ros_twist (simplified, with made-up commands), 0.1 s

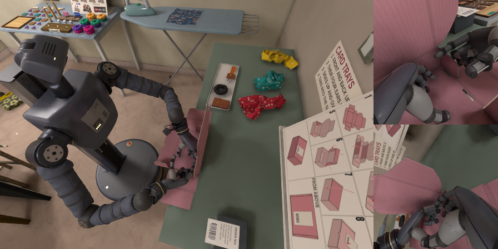R 552 -81 889, 0 100 -3, 92 -1 -40, 52, tips 15 -1 124, 18 88 126, 6 43 74, -10 41 66, -22 39 60. L 549 -36 817, -11 -43 -89, -97 25 0, 50, tips 16 -2 124, 15 -92 125, 6 -44 74, -10 -41 66, -22 -39 60. Base. Camera 678 -343 1605, -19 53 -83, 96 26 -6

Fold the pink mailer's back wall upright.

right_twist: {linear: {x: -0.002, y: -0.002, z: -0.034}, angular: {x: 0.00, y: 0.00, z: 0.00}}
right_gripper: {position: 0.056}
right_thumb: {thumb_x: 0.000, thumb_y: 0.000, thumb_z: 0.000}
right_index: {index_x: -0.011, index_y: 0.017, index_z: -0.005}
right_middle: {middle_x: 0.000, middle_y: 0.000, middle_z: 0.000}
right_ring: {ring_x: 0.000, ring_y: 0.000, ring_z: 0.000}
right_little: {little_x: 0.000, little_y: 0.000, little_z: 0.000}
left_twist: {linear: {x: -0.027, y: -0.012, z: 0.076}, angular: {x: -0.03, y: 0.00, z: -0.03}}
left_gripper: {position: 0.040}
left_thumb: {thumb_x: 0.000, thumb_y: 0.000, thumb_z: 0.000}
left_index: {index_x: -0.001, index_y: 0.010, index_z: 0.002}
left_middle: {middle_x: 0.000, middle_y: 0.000, middle_z: 0.000}
left_ring: {ring_x: 0.000, ring_y: 0.000, ring_z: 0.000}
left_little: {little_x: 0.000, little_y: 0.000, little_z: 0.000}
cmd_vel: {linear: {x: 0.000, y: 0.000}, angular: {z: 0.00}}
